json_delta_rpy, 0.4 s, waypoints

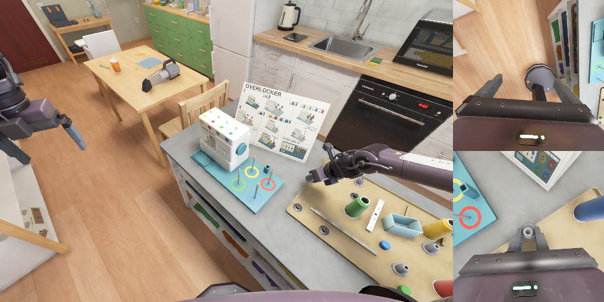R 522 -411 82, 41 8 -91, 20 -98 0, 25. L 465 383 398, -4 0 -100, 29 -96 -1, 110. Base. Head -6 48. Camera 132 -9 730, 66 -6 -75, -10 -100 0

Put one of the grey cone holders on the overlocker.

{"right": {"position": {"x": 84.4, "y": 74.1, "z": 50.5}, "rotation": {"roll": -0.2, "pitch": 0.3, "yaw": -6.9}, "grip": 0.00}, "left": {"position": {"x": 1.4, "y": 0.7, "z": -0.8}, "rotation": {"roll": -0.1, "pitch": 0.0, "yaw": 0.0}}}
